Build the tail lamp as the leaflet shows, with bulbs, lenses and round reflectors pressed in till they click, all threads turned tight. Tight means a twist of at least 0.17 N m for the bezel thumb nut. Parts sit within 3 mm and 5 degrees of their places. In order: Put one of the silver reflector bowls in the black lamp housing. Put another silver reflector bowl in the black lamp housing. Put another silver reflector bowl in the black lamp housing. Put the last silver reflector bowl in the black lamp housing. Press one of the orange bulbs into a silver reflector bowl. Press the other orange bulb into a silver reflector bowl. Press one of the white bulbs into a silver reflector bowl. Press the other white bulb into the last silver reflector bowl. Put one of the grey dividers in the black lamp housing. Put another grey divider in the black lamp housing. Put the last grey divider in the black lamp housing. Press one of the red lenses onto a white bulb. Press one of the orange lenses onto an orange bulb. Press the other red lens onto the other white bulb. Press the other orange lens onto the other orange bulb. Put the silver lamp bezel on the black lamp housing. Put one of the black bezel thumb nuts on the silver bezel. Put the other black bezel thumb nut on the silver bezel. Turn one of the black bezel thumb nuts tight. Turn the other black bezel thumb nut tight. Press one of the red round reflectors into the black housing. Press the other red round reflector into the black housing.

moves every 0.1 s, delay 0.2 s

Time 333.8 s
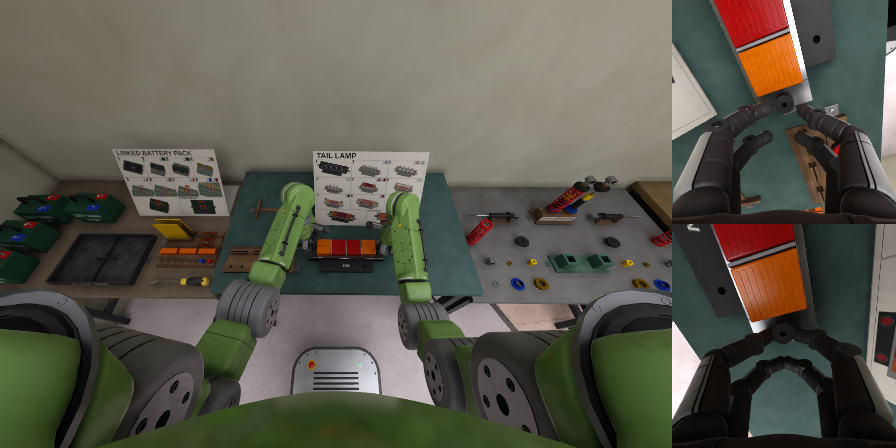C557 R546692351500600500523500597016t518484644i518516645m482504643r482495643e547639274 L472686354499600500465500406027t518521647i518479647m482479646r482521646e456617279 E500557

hold
hold
hold
hold
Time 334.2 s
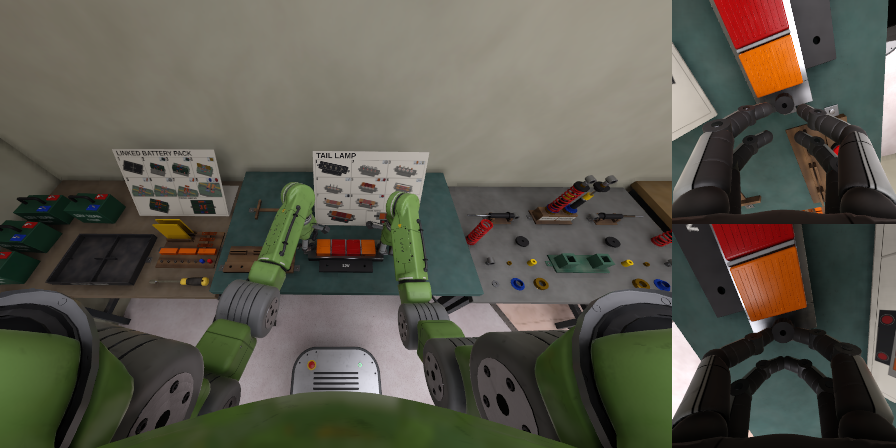C557 R546692351500600500524500597016t519484644i518515645m482504643r482495643e547639274 L472686354499600500465500406027t518521647i518479647m482479646r482521646e456617279 E500557

R496498500t500522489i500467482m500471481r500529481 L496494497500498499500t500505500i500495500m500494501r500506501
R496497500t499500500i500499500m500499500r500501500 L491489494500497499500t500508500i500492500m500491501r500509501
Rt500499500i500501500m500501500r500499500 L480490488500494500500r500508500
R497497500t501499500i500501500 L468493481500491500500m500496500
Rt501499499i500501499m500501499r500499499 L456496474500488500500
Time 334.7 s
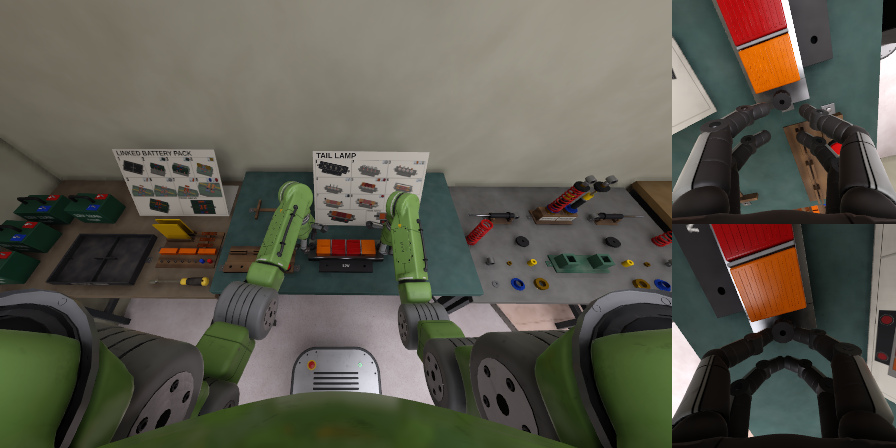C557 R545691351500600500524500597018t518482645i518516645m482505644r482495644e547639274 L471683353500600500468500405035t518526647i518475647m482475647r482525647e455617277 E500557

R498497499i500501499m500501499 L448499469500486500500
R499496499r500499500 L450503470500486500500
R500494499 L458505474499487500500
R502487499 L471510482499490501500
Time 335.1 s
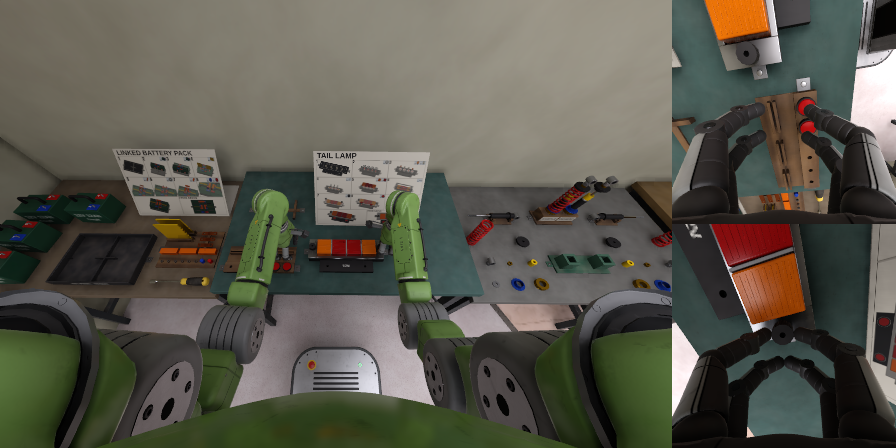C557 R545691351499600500524500597024t519479645i518519645m482507644r482492643e548638274 L453682343500600501484501401043t518529647i518471647m482471647r482530647e450617265 E500557

R507479497501499499500t500500501i500500501m500503501r500497501 L483513489500494501500
R520476492502497498500t500499501i500501501m500511502r500490502 L492512494
R533479486503495498500t500499502i500502502m500512503r500488503 L497507497500499500500
R543483482503494498500i500502501m500510502r500490502e509504484 L500502499
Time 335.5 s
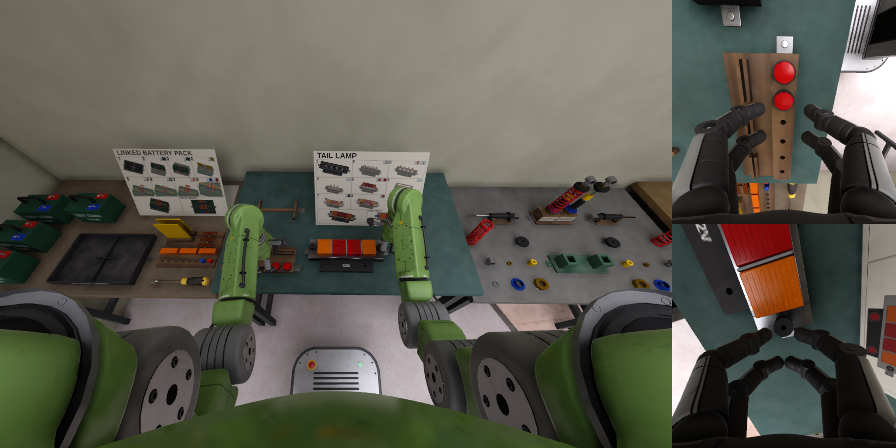C557 R547685351500600501524499597024t519480644i518519645m482508643r482491644e548638274 L440686335501600500499500400043t518529647i518471647m482471647r482530647e448619258 E500557

R549486480504494497500m500506501r500494501e509504483
R551488480504494497500m500503501e509503483
R551489480504494497500t499499500e508502486
R545491482503494497500
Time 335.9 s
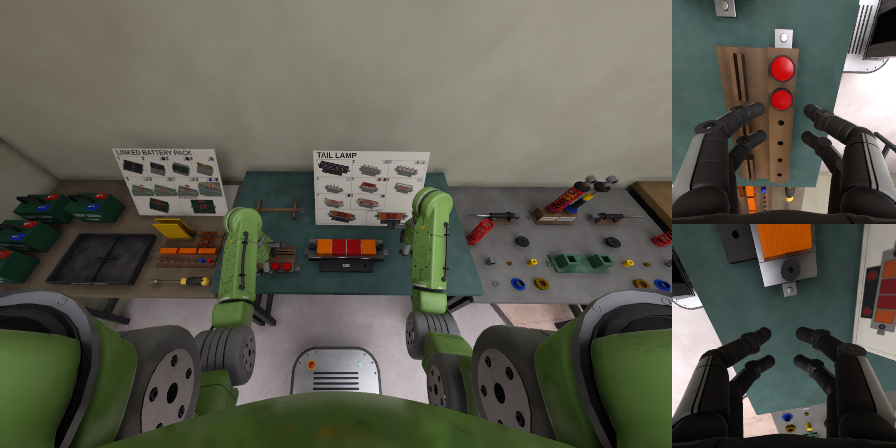C557 R564677344503600507516493599027t519479646i518521646m482520646r482480646e552639267 L439688335501600500500500400043t518529647i518471647m482471647r482530647e448619258 E500557

R538492485503495497500m500501500r500499500
R529495488502497498500
R520498491501498498500
R512500495
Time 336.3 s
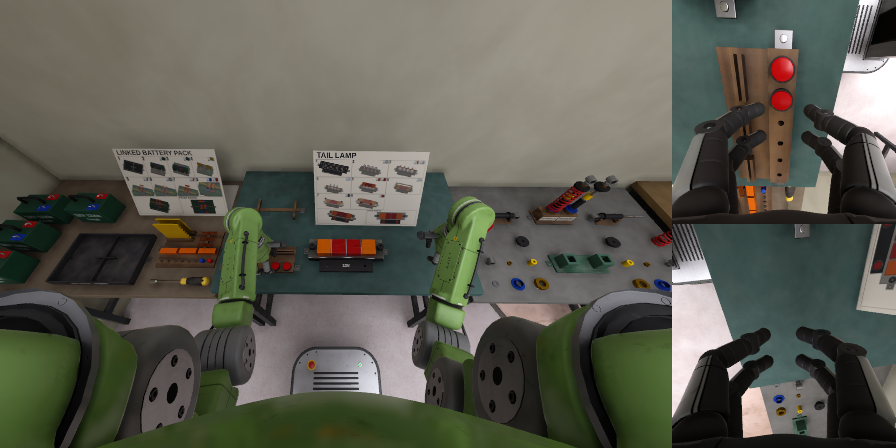C557 R581673338505599512508487599028t518478646i518521646m482522647r482479646e554639262 L439688335501600500500500400043t518529647i518471647m482471647r482530647e448619258 E500557

R506501497
hold
hold
hold
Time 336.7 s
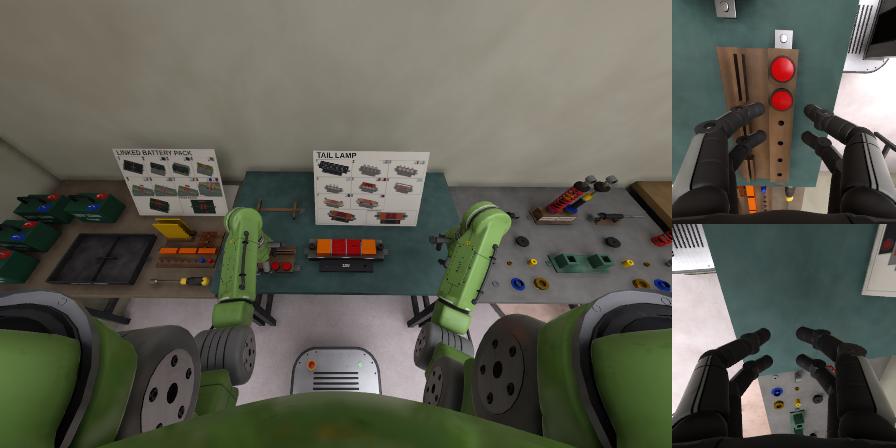C557 R590673335506599514505486599028t518478646i518521646m482522647r482478646e555639261 L439688335501600500500500400043t518529647i518471647m482471647r482530647e448619258 E500557

hold
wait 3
L499506500
L498514501500500501500
L498519501
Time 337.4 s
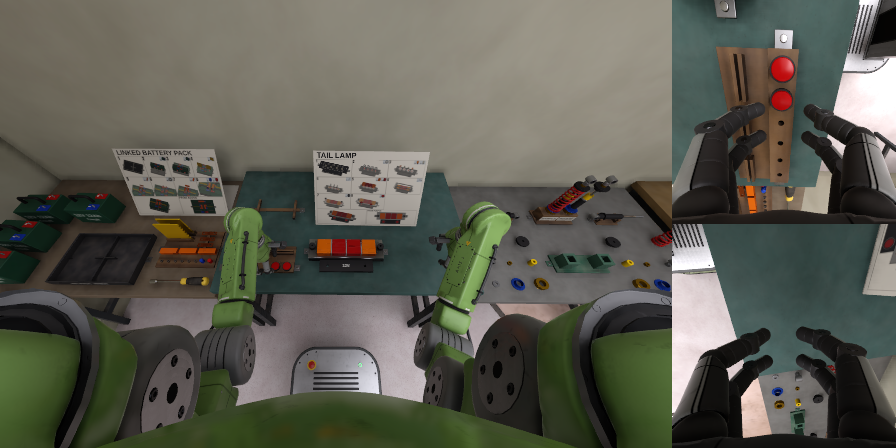C557 R590673335507599514505486599028t518478646i518521646m482522647r482478646e555639261 L439688335501600500500500400043t518529647i518471647m482471647r482530647e448619258 E500557

L499521501
L499516500500500500500
L500509499
hold
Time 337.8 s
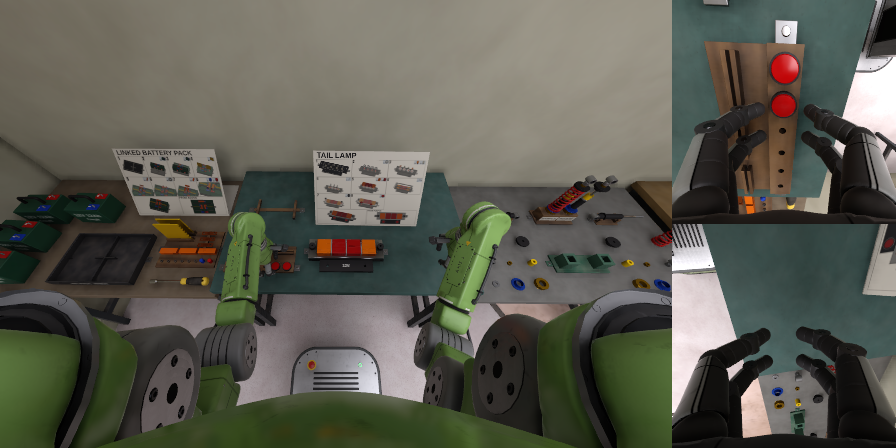C557 R590673335507599514505486599028t518478646i518521646m482522647r482478646e555639261 L438695336500600500500500400043t518529647i518471647m482471647r482530647e448622260 E500557

hold
hold
hold
Lt500494500i500507500m500506500r500494500
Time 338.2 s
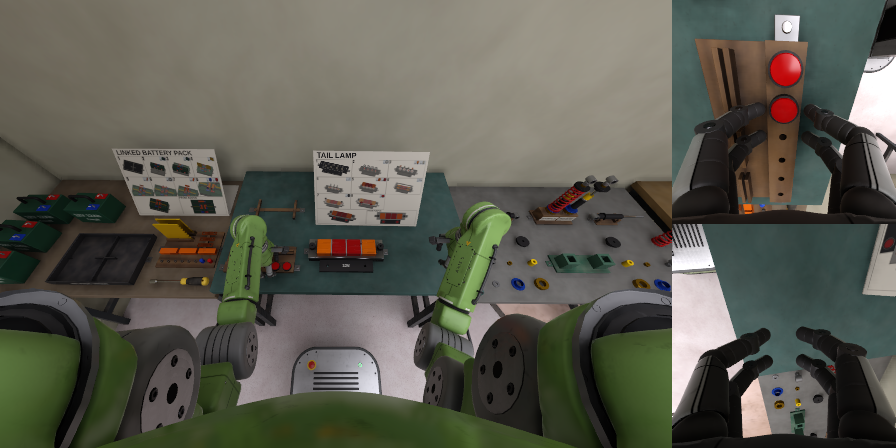C557 R590673335507599514505486599028t518478646i518521646m482522647r482478646e555639261 L438698336500600499500499400043t518529647i518471647m482471647r482530647e448623260 E500557

Lt500489500i500511500m500511500r500489500
Lt500497499i500506499m500505499r500495499
Lt500494498i500511497m500510497r500490498
Lt500490496i500517493m500514495r500487495
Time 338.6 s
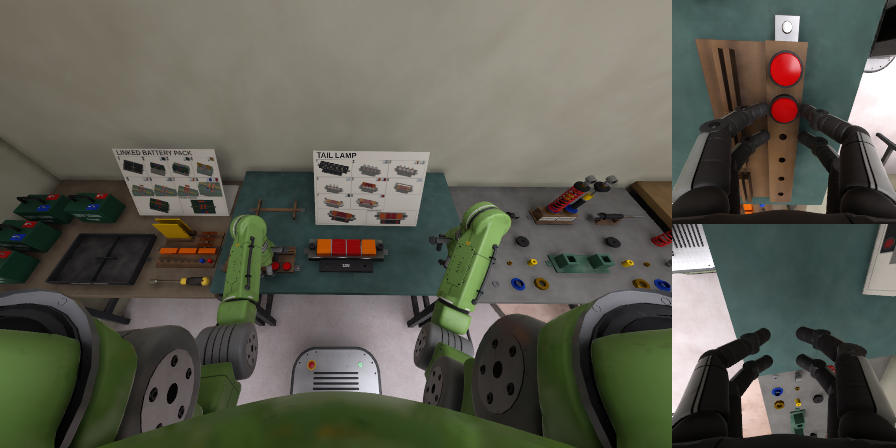C557 R590673335507599514505486599028t518478646i518521646m482522647r482478646e555639261 L438698336500600500500500400033t518524647i518475647m482475647r482525647e448623260 E500557

Lt500488496m500515495r500486495
Li500515495
hold
hold
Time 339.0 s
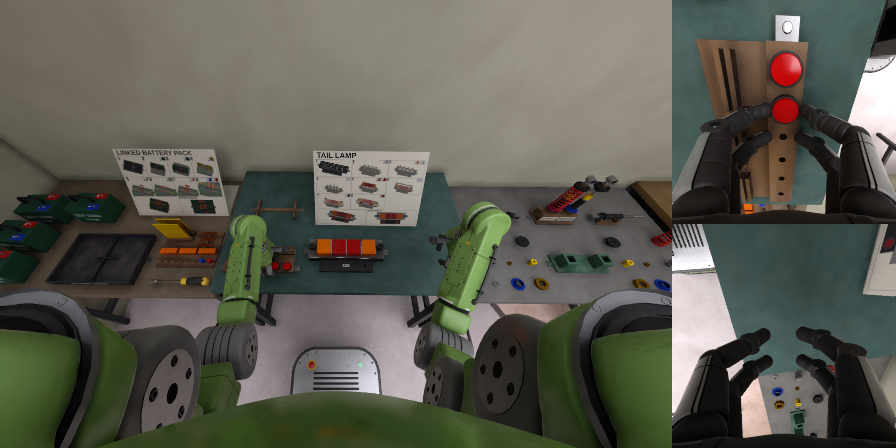C557 R590673335507599514505486599028t518478646i518521646m482522647r482478646e555639261 L438698336500600500500500400029t518523646i518478646m482478646r482521646e448623260 E500557

L499494499
L499487499500499500500
L500476499500495500500
L503468499500491500500m500503499r500499500
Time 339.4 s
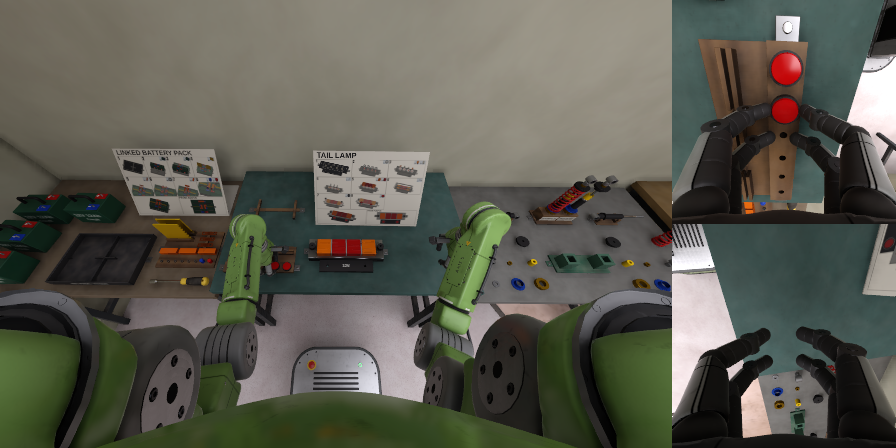C557 R590673334507599514505486599028t518478646i518521646m482522647r482478646e555639261 L438696336500600500500500400029t518523646i518478646m482487643r482512642e448622260 E500557

L517465498500484500500e503489498
L534467498500477500500
L550480498499474500500
L562493497499472500500e509496503
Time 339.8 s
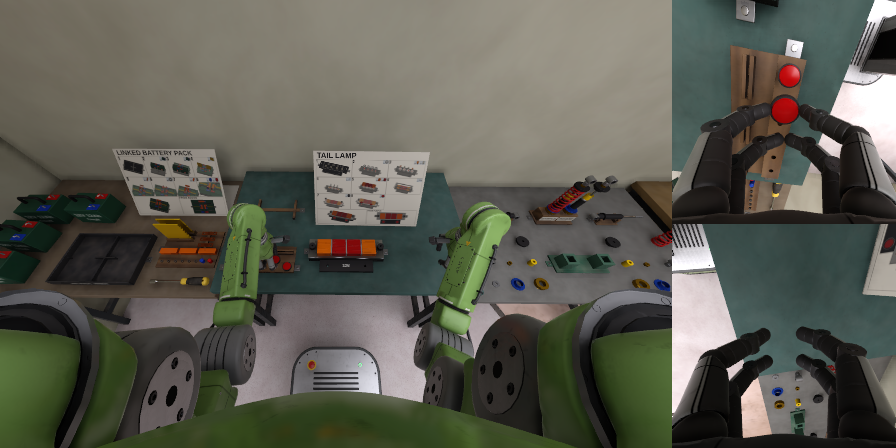C557 R590673335507599514505486599028t518478646i518521646m482522647r482478646e555640261 L443683336500600500519500402029t518523646i518478646m482493641r482509642e449619259 E500557

L567500496500471500500e510500505
L568500497500471499500e512497509
L567500497500471499500
L567501496500471499500
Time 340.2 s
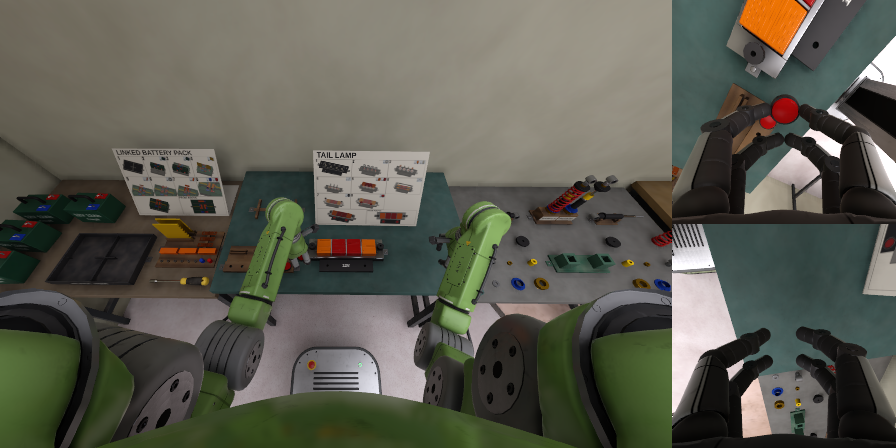C557 R590673335507599514505486599028t518478646i518521646m482522647r482478646e555640261 L470679335499600500557500418029t518523646i518478646m482493641r482509642e452616259 E500557

L567501496500471499500
L568501496501471499500
L568501496501471499500
L564504497500472499500
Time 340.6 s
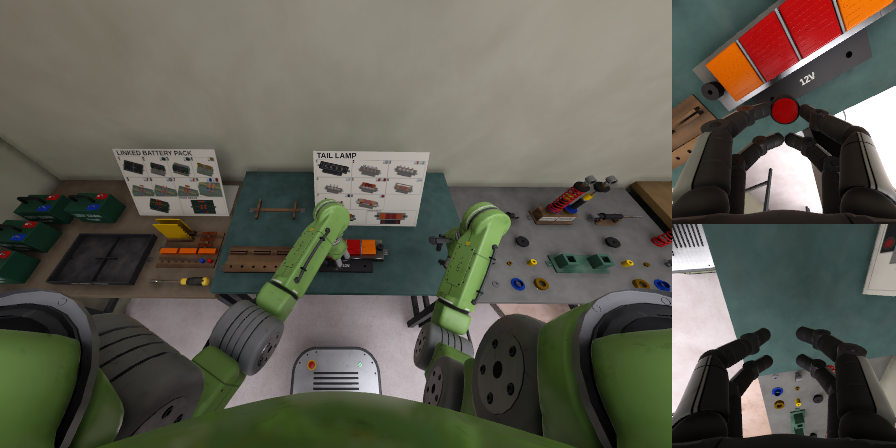C557 R590673335507599514505486599028t518478646i518521646m482522647r482478646e555640261 L499680333499600499587501450029t518523646i518478646m482493641r482509642e460612266 E500557

L550514497500475499500
L533524498501479499500
L516527498501485499500
L504523499501491498500
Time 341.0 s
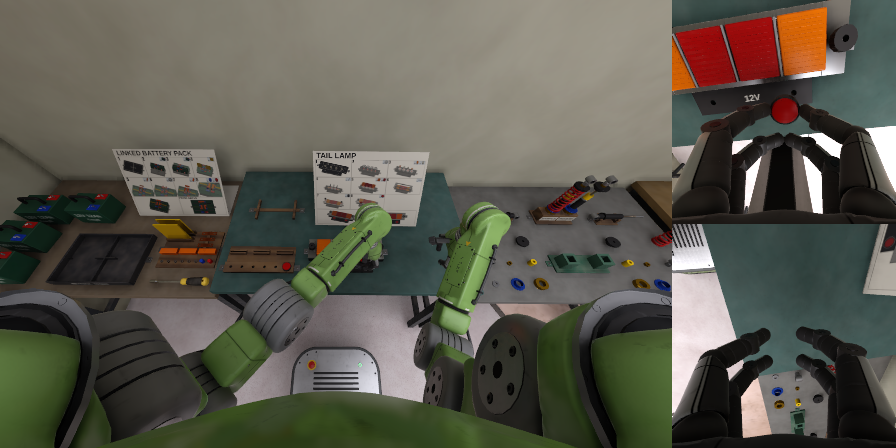C557 R589673335507599514505486599028t518478646i518521646m482522647r482478646e555640261 L523685332498600499599501487029t518523646i518478646m482493641r482509642e473609274 E500557

L499516499
L499508499500498499500
L499503499
hold
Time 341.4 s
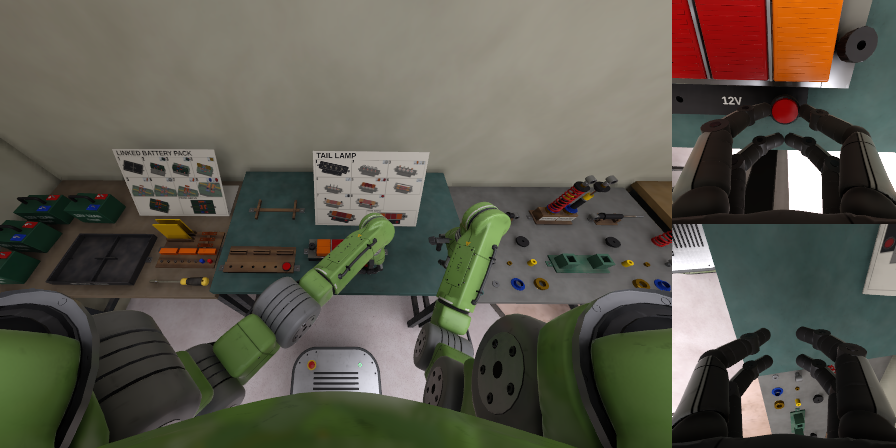C557 R589673334507599514505486599028t518478646i518521646m482522647r482478646e555640261 L526693332500600499600500499029t518523646i518478646m482493641r482509642e476612276 E500557

hold
hold
hold
hold
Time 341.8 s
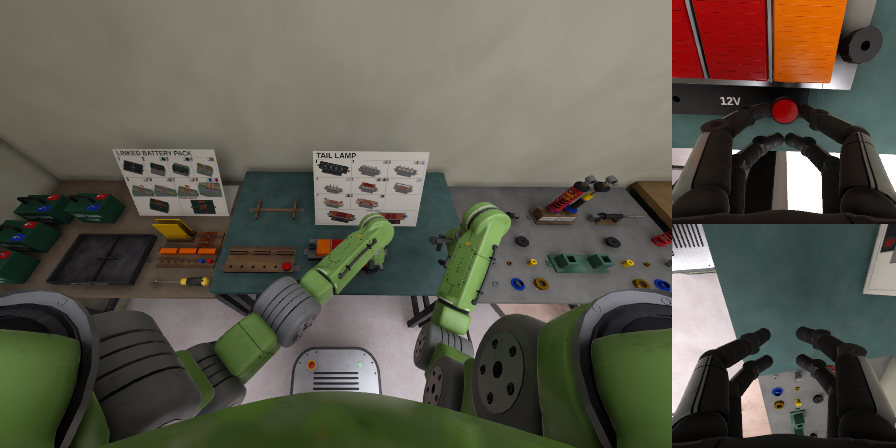C557 R590673334506599514505486599028t518478646i518521646m482522647r482478646e555640261 L526694332500600499600500500029t518523646i518478646m482493641r482509642e476612276 E500557

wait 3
L500502499
L499504498
L499504498501500499500
L499505499e499505499
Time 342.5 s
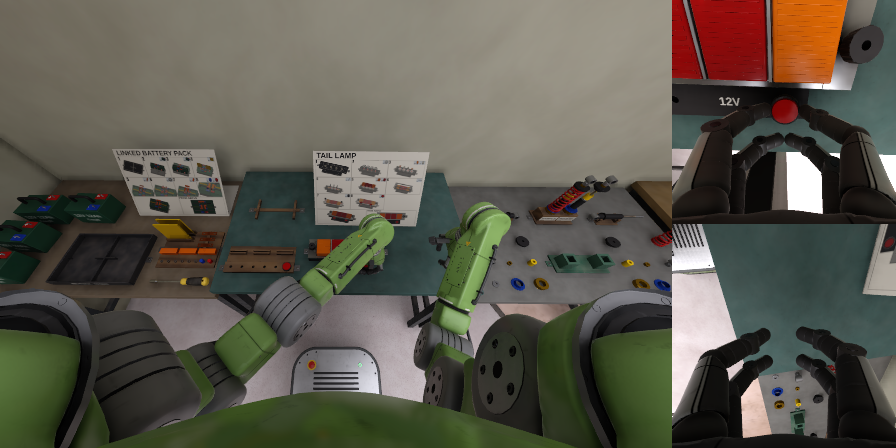C557 R590673335506599514505486599028t518478646i518521646m482522647r482478646e555640261 L526694332500600499600500500029t518523646i518478646m482493641r482509642e476612277 E500557

L499505499e500505501
L499505499e501503501
L499505499e501503501
L499504499
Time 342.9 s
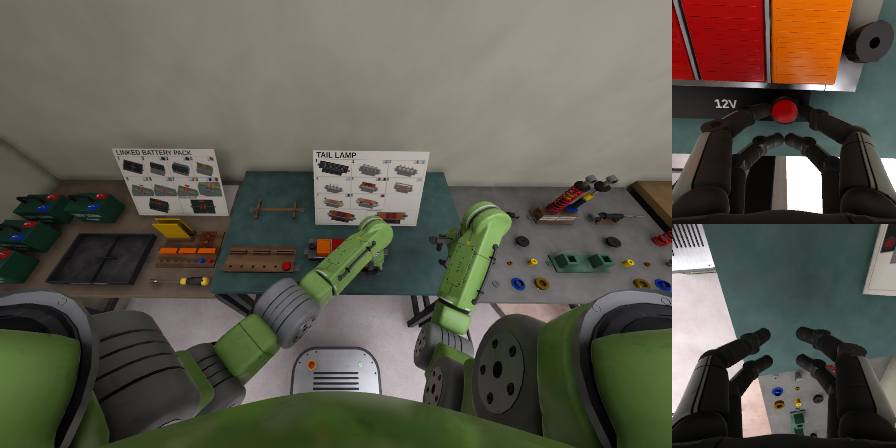C557 R590672335507599514505486599028t518478646i518521646m482522647r482478646e555639261 L526696332501600500600499500029t518523646i518478646m482493641r482509642e476613276 E500557

L499499499
hold
hold
hold
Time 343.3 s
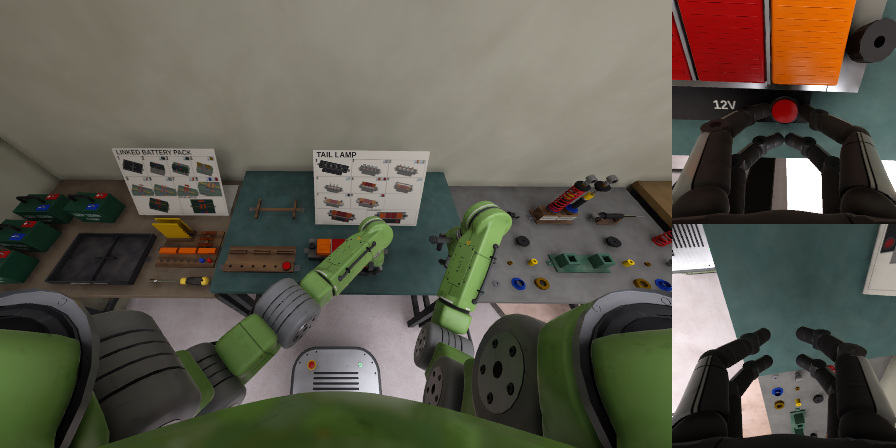C557 R590672335506599514505486599028t518478646i518521646m482522647r482478646e555639261 L526697332501600500600499500029t518523646i518478646m482493641r482509642e476613276 E500557

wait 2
Lt500490497i500513496
Lt500496499i500505499
L499499499t500501500i500499500
Li500499500m500499500r500501500
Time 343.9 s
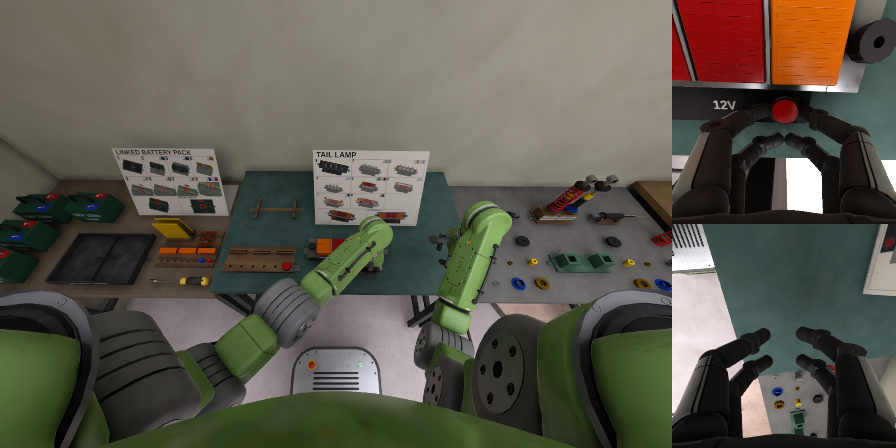C557 R590672335506599514505486599028t518478646i518521646m482522647r482478646e555639261 L526696332501600500600499500029t518523646i518478646m482493641r482509642e476613276 E500557

Lt500502500i500499500m500498500r500502500
Lt500502500i500498500m500497500r500503500
Lt500504500i500496500m500495501r500505501
Lt500502500
Lt500500499
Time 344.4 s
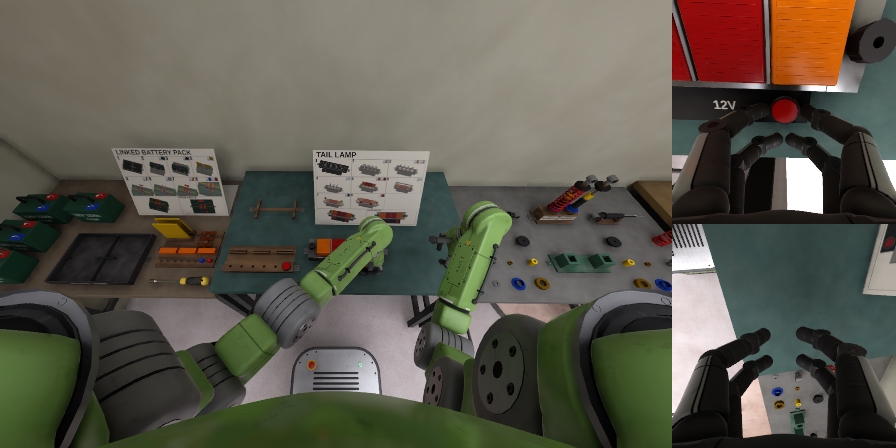C557 R590672335506599514505486599028t518478646i518521646m482522647r482478646e555639261 L526696332501600500600499500034t518525646i518476646m482491641r482510642e476613276 E500557

Lt500498500i500499500m500499500r500501500
L499499499
L499496499
L499492499i500501500m500494502r500506502
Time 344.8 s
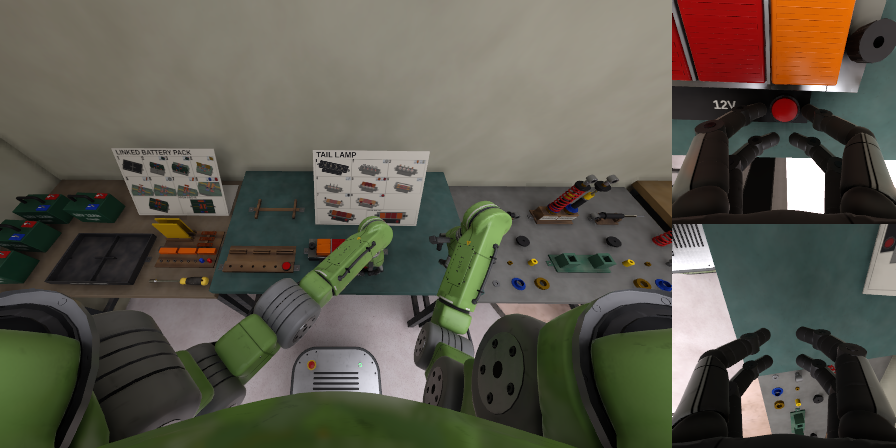C557 R590672335506599514505486599028t518478646i518521646m482522647r482478646e555639261 L526696332501600500600499500038t518526646i518473646m482488642r482514642e476613276 E500557

L499492499500500501500t500501500m500489503r500510503
L499494499i500500501m500488503r500510503
L500496499i500499500m500491502r500508502
Lm500494502
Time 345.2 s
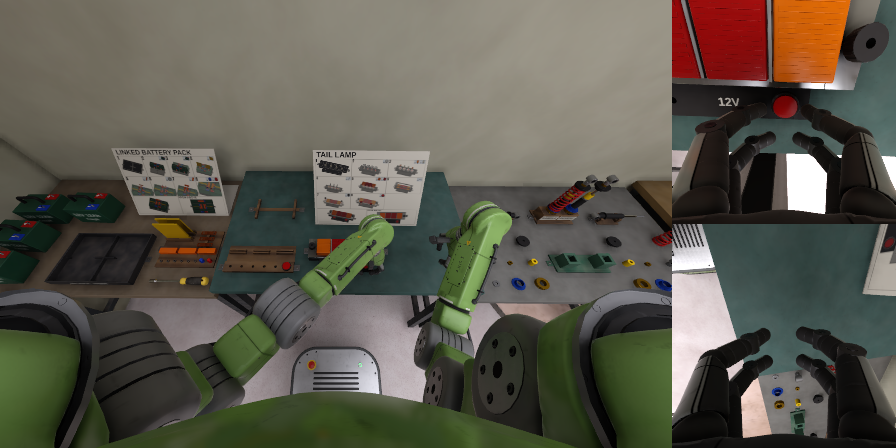C557 R590672335507599514505486599028t518478646i518521646m482522647r482478646e555639261 L526694332500600500600500500037t518526646i518473646m482481644r482520645e476612276 E500557

Lr500503501
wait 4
L498499499
hold
hold
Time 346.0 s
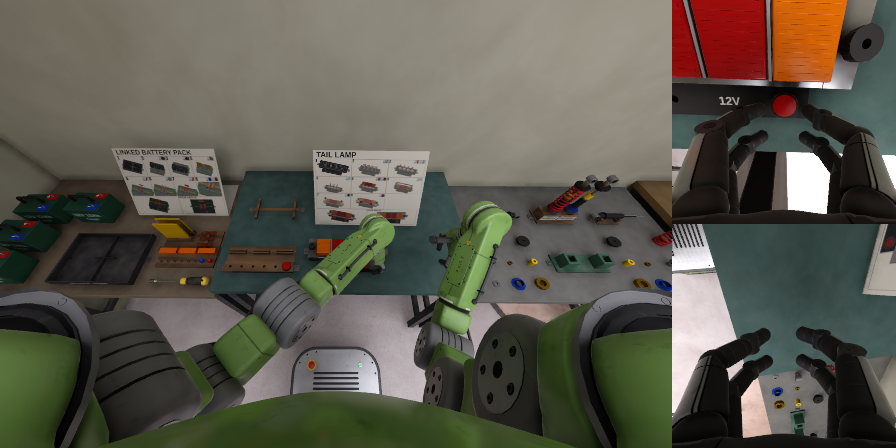C557 R590672335506599514505486599028t518478646i518521646m482522647r482478646e555639261 L526693332500600500600500500039t518527646i518472647m482473647r482527646e476612276 E500557

Lt500499500i500501500m500502500r500499500
Lt500494500i500507500m500507500r500493500
Lt500489500i500512500m500512500r500489500
Lt500489500i500512500m500511500r500489500
Lt500498500i500504499m500505499r500496499
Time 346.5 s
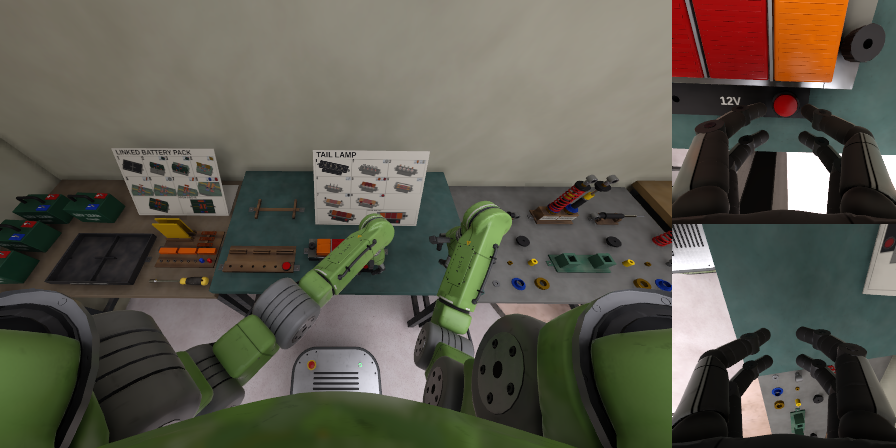C557 R590672335506599514505486599028t518478646i518521646m482522647r482478646e555639261 L526693332500600500600500500035t518525646i518474647m482475647r482525646e476612276 E500557

Lt500500501i500501500m500501500r500499500
L499500499t500499500i500502500m500502500r500499500
L499501499t500494498i500509498m500508498r500492498
L499501499t500497500i500503500m500502500r500497500
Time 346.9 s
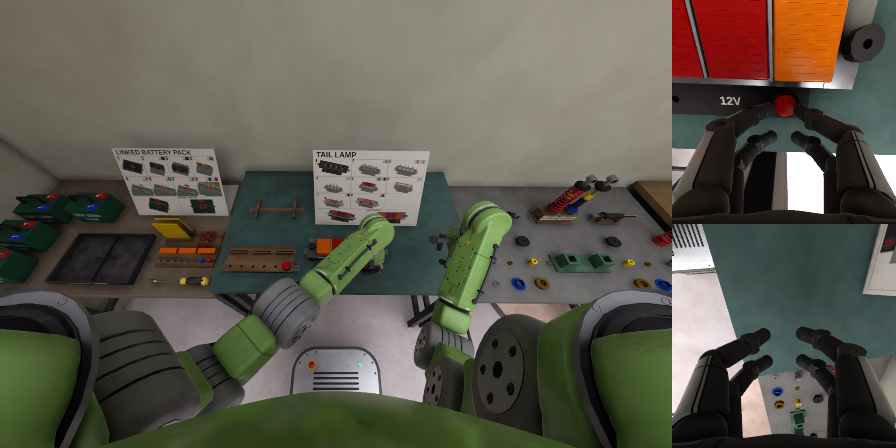C557 R590672335506599514505486599028t518478646i518521646m482522647r482478646e555639261 L526693332500600500600500500019t518518647i518483646m482484646r482517646e476612276 E500557

L499502499t500497500i500504499m500504499r500496499
L499505499t500494498i500508497m500509497r500492497
L498508499t500490496i500513494m500514494r500486494
L497510498t500493497i500510496m500509496r500491496
